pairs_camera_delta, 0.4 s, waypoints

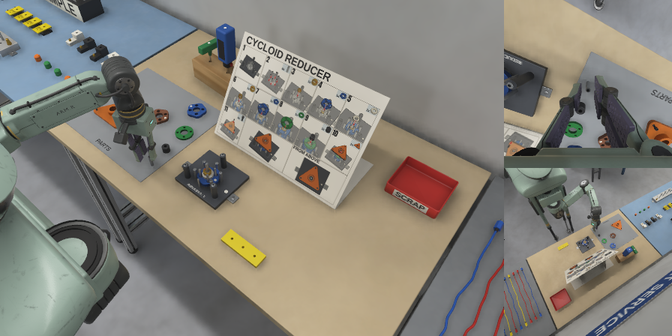R -278 -40 1042, 2 64 77, -96 -20 19, 21. Base. Camera 831, -2 -64 -77

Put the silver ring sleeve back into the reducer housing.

position x=+0 y=+9 z=+11 rotation rx=+0.1 ry=-0.1 rz=+0.0 | base forward=+0 left=+0 turn_left=+0.0
